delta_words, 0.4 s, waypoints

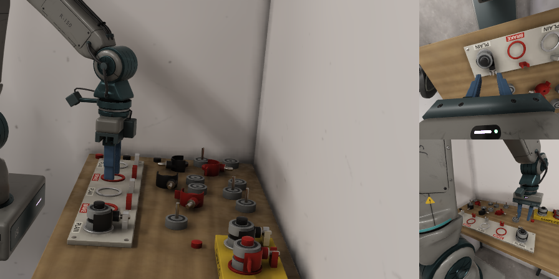R -170 404 1272, 1 100 -1, 10 1 100, 34. Camera 543, 2 24 97, 100 -8 0

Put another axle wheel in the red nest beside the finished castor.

R right 124 down 37 away 58 tipaway 0 close 6
